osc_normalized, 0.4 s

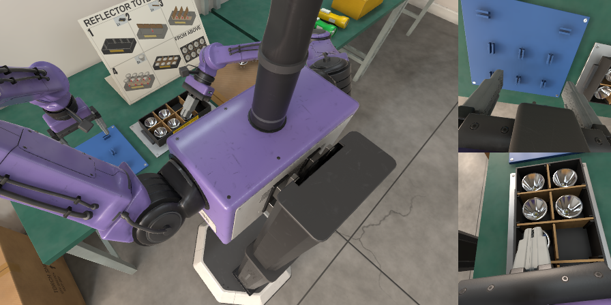R 404 -24 40, -10 70 -71, 99 14 0, 2. L 437 280 123, 0 0 -100, 5 -100 0, 94. Base. Camera -120 245 726, 38 -35 -86, -64 -76 3

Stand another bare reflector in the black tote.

[0.021, -0.081, 0.160, 0.000, 0.000, 0.000, 0.87, 0.000, 0.000, 0.000, 0.000, 0.000, 0.000, -1.00, 0.000, 0.000, 0.000]
